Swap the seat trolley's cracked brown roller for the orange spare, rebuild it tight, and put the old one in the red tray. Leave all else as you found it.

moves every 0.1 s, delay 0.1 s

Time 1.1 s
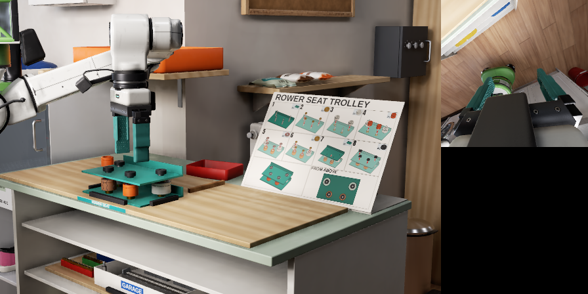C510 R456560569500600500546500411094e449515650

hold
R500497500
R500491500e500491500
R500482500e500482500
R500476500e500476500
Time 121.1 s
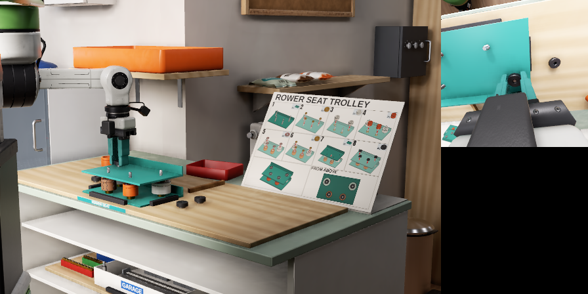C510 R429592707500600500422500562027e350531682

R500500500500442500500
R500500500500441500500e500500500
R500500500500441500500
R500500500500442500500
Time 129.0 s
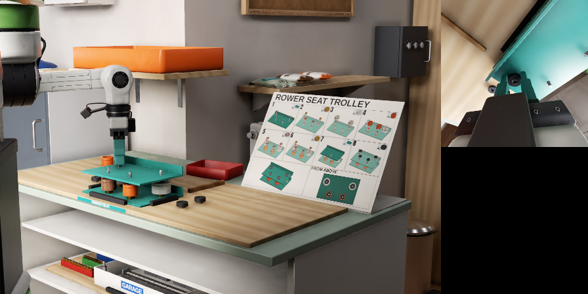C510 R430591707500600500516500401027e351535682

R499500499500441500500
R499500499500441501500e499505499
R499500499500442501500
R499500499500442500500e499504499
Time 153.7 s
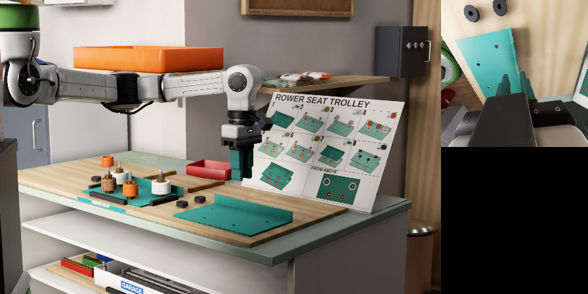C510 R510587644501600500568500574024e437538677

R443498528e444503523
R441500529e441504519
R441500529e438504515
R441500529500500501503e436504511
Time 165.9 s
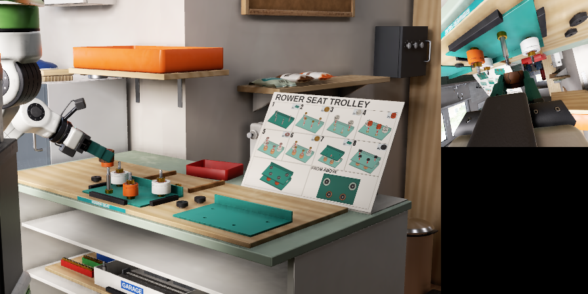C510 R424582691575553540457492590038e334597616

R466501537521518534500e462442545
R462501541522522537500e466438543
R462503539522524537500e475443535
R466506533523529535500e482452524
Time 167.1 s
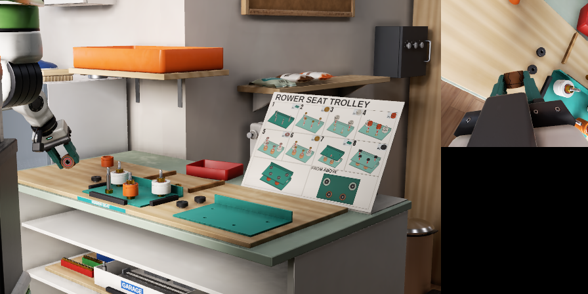C510 R390595724531582548595471487038e310549641

R487517511520526518500
R493515506519515507500
R498513503518506498500
R500507501517501493500
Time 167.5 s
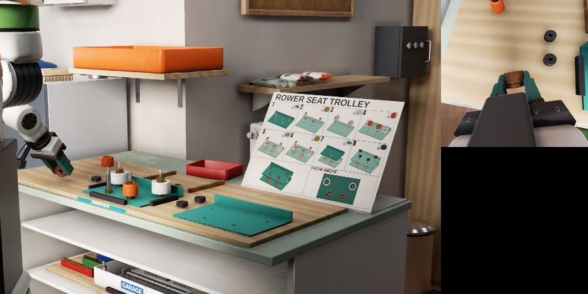C510 R386602729532573561589499454038e308549637

R501502501516500492500
R501499500515500492500
R501499500514500493500
R500499500511499494500
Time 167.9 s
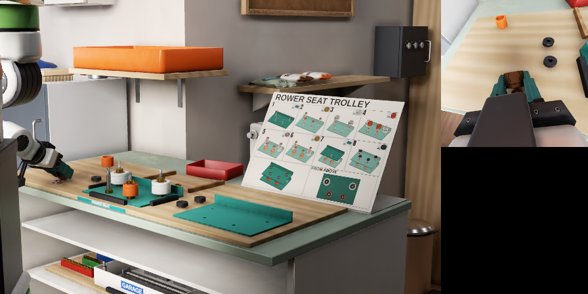C510 R386603729540553575588500453038e308562625

R500499500508499496500
R500499500504500498500
hold
hold
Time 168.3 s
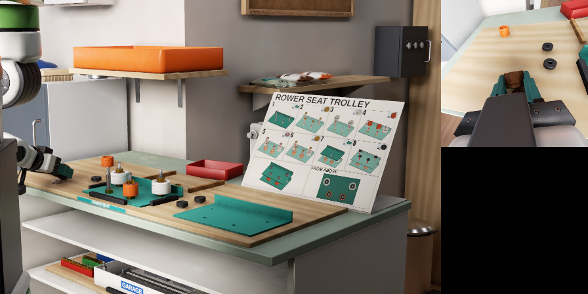C510 R386603729542544580589500453038e309569618

hold
hold
hold
R499500500
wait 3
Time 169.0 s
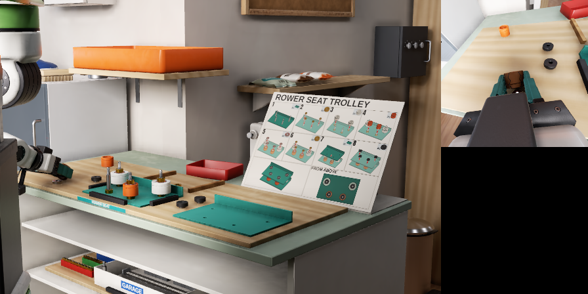C510 R386603729542544579588500453038e309568618

R501495501496500502500
R503490503491500505500
R513484508486500507500e500474540
R525482513484499508500e509472556
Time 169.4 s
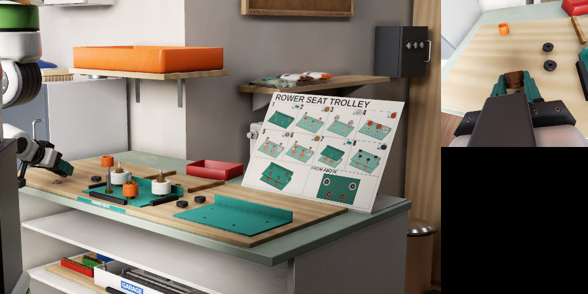C510 R387600730540552575589500454038e309565622

R542485518485497507500e522478567
R553489522488496505500e536486571
R560492525491496505500e545489570
R561492525492496505500e552485567
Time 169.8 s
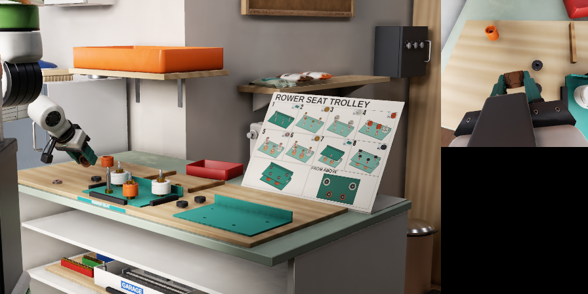C510 R405595738531570564590499457038e317556648

R562493522492495504500e557484560
R563495518493494503500e560486552
R565498510495494502500e561491542
R566500503498493501500e562496534
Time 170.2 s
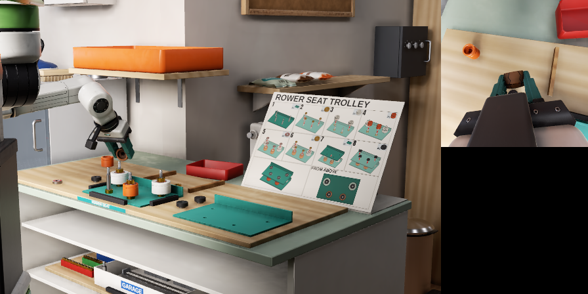C510 R431593746523578558593500464038e340550673

R566502498500492500500e563498527
R567504496500492500500e565499522
R567503496500492500500e568498517
R566504497501492500500e571497512
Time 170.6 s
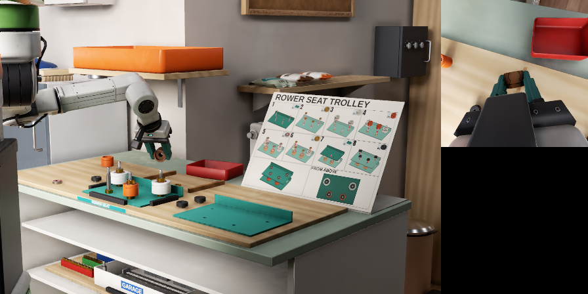C510 R459594746516579559597500475038e367548685

R563503504501493500500e571494507
R559503513501494500500
R550503526
R542502536e560498491
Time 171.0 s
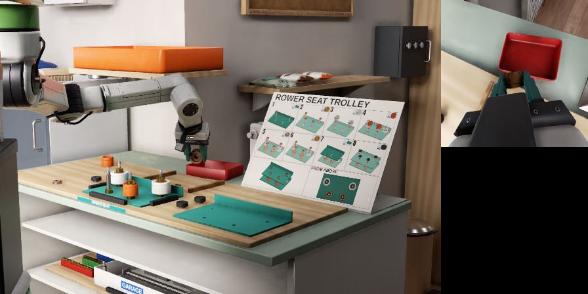C510 R485596748509579560599500485038e397546688

R531502537e551497489
R522503529
R512501518
R504499508
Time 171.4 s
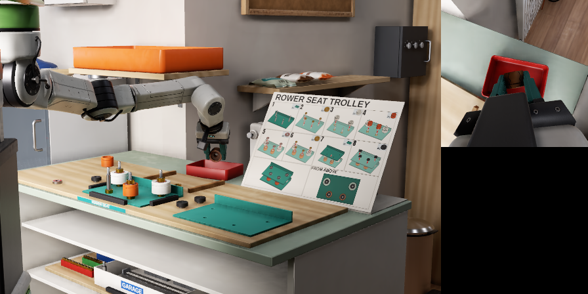C510 R497597761509579560599500485038e419544684

hold
hold
hold
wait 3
R499499501
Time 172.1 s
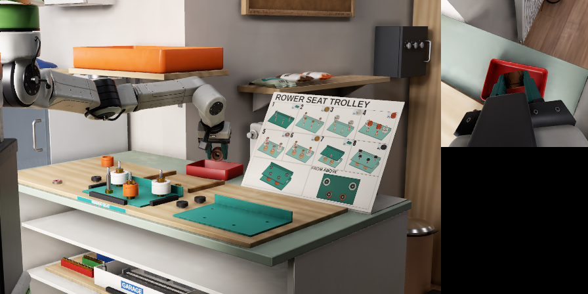C510 R498597762510579561599500484038e422544683

hold
hold
hold
R500506499
R499514498
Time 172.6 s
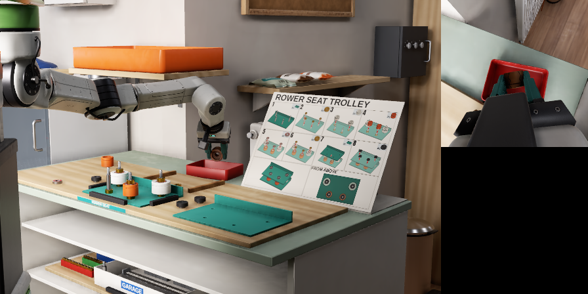C510 R498597763510579561599500484038e422543683

R499521498
R499522499
R500517499
R500510499500500500512
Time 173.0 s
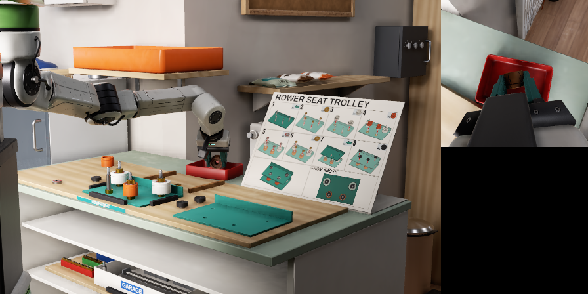C510 R497604762510579561599500484038e422547682

hold
R500500500
hold
hold
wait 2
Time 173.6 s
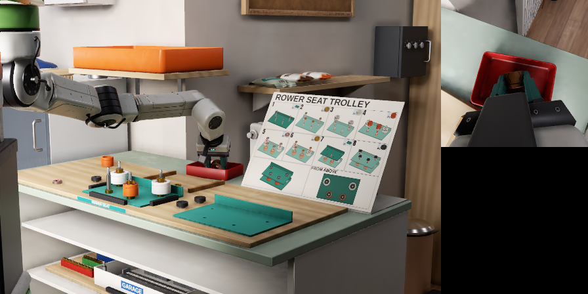C510 R497607762510579561599500484038e423548681

hold
hold
hold
hold
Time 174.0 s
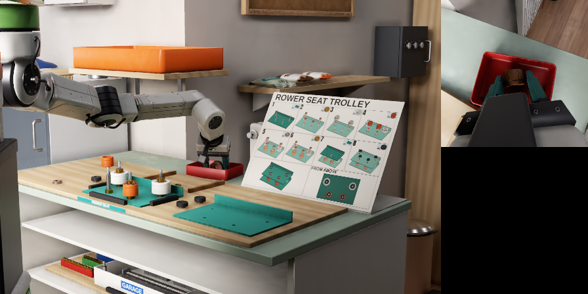C510 R497607762510579561599500484050e423548681

hold
hold
hold
R501500499
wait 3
R500492500
R499485499
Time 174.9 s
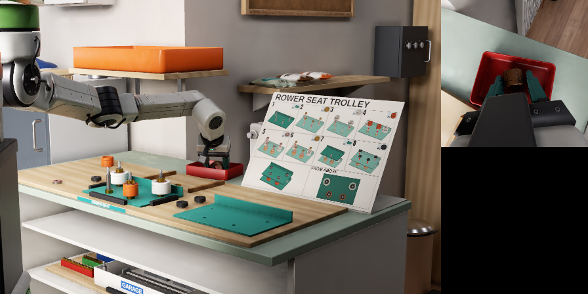C510 R498607762510579561599500484050e423548681

R494477492
R487476483e469496511
R477481471e456498513
R470490461499499500503e449504510
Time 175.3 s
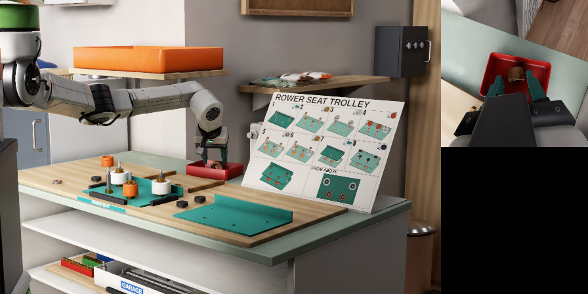C510 R495599759510578561599500484050e416547684

R462492459498499500500e447506507
R456490463497499500507e447505504
R449487475495498501500e448500502
R444486488493497501508e451496500
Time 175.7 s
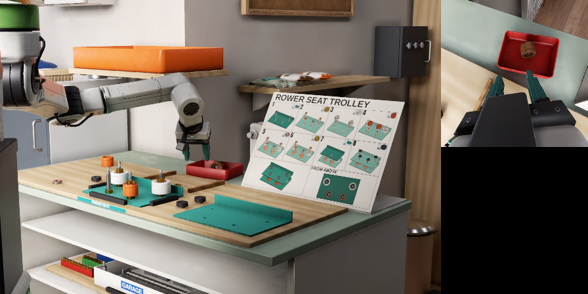C510 R483595745510579560599499485050e394548688

R442488503492497501500
R443493516491497501500
R443498525491497501500
R443499529491498501500e471496495
